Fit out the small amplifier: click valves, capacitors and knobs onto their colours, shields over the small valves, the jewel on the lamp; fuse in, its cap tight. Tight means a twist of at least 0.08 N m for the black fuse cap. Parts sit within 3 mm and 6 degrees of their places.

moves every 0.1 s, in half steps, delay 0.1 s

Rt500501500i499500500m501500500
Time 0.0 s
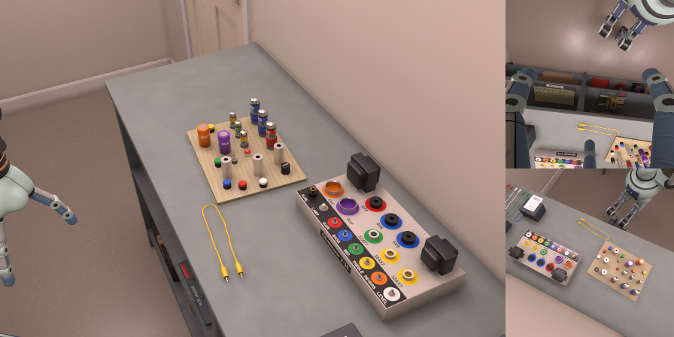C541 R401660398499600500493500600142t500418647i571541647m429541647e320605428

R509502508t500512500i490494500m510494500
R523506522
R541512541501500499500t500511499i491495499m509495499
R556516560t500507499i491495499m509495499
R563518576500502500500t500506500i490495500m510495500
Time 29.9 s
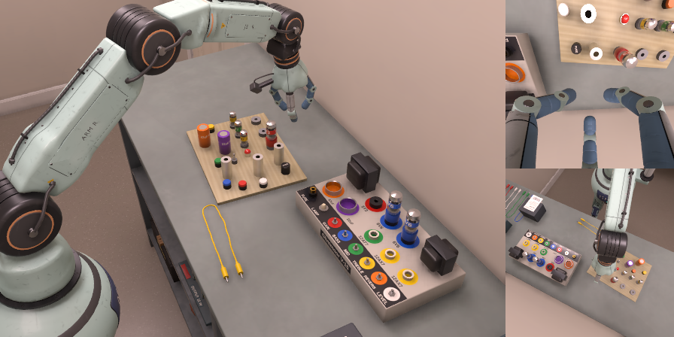C541 R517690531512599512506487599042t500471646i525515646m475515647e449605465

R444552571
R461558548
R479556527
R492536509
R499512501
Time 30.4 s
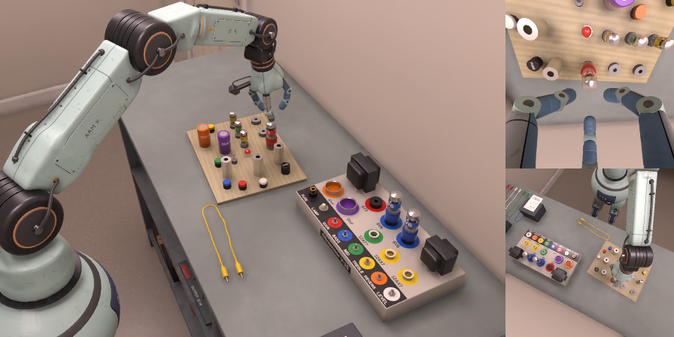C541 R505703547512599512506487599042t500471646i525515646m475515647e446612475

R501500499499500501500
hold
R500500500
hold
hold
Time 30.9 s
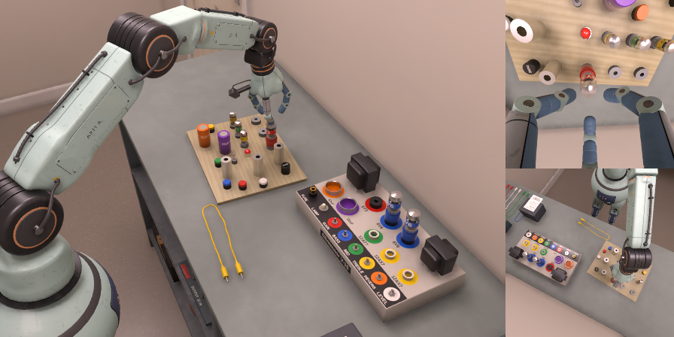C541 R505704547512599512506488599042t500471646i525515646m475515647e446613475

R499516499
R499536499
R500550500
R501552499
R501544499
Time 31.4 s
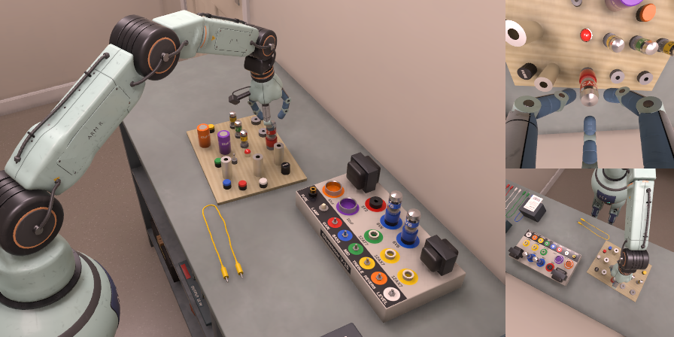C541 R504710547512599512506488599042t500471646i525515646m475515647e447615476

R500528500
R500514500
hold
R500500500
Rt500505500i495497500m505497500
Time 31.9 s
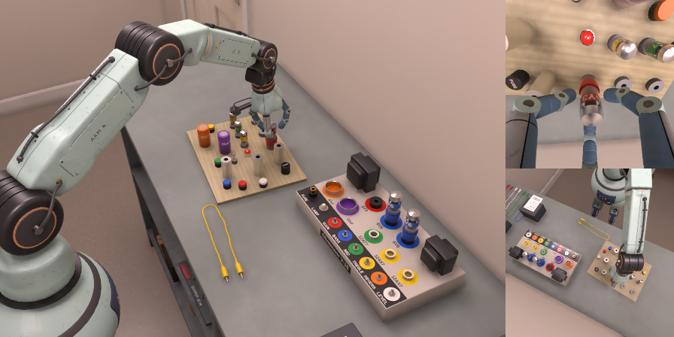C541 R504717546512599512506488599042t500471646i525515646m475515647e448618477

Rt500511500i490494500m510494500
Rt500511500i490494500m510494500
Rt500502500i497498499m504498499
Rt500506497i491494495m509495495
Rt500512494i484491491m516491491
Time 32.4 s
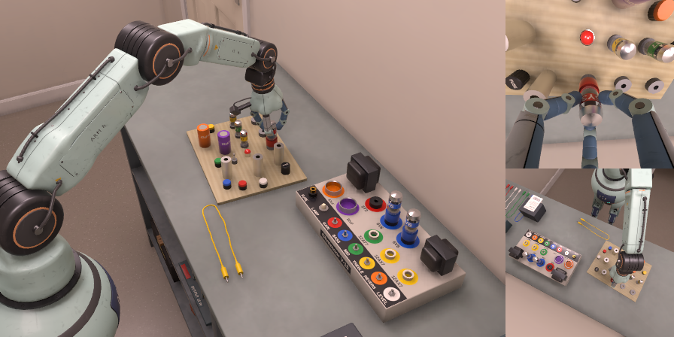C541 R504717547512599512506488599027t500479647i519511647m482511647e448618477

R500496500t500515493i482490490m518490490
R500478500m516490491
R499454496
R498434476
R500424449
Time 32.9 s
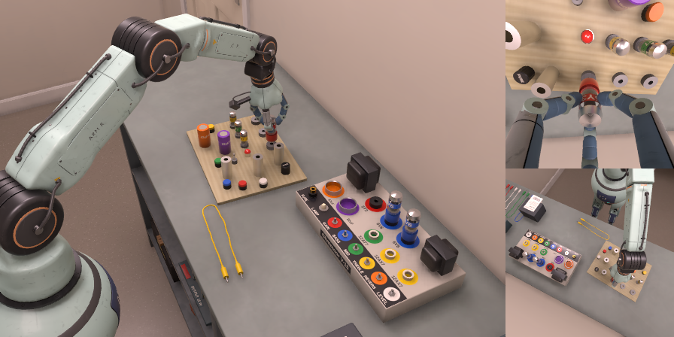C541 R504709545512599512506487599023t500480646i517510646m484510646e447612475

R501436422
R505454404500502500500
R513472395
R521484397
R529492397499502501500
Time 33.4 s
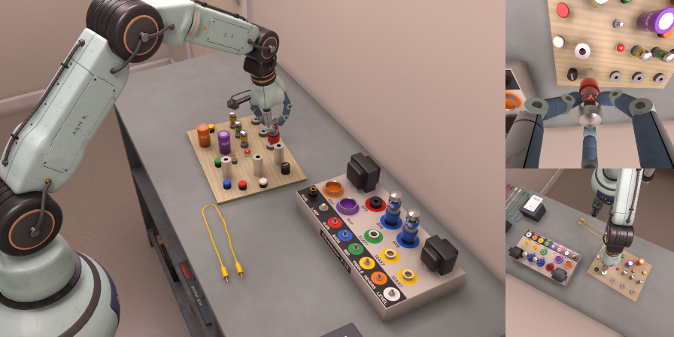C541 R506698523512598512507487599023t500480646i517510646m484509646e444597462

R538496399
R549500402
R557500408499502499500
R570500418
R579500426500502500500
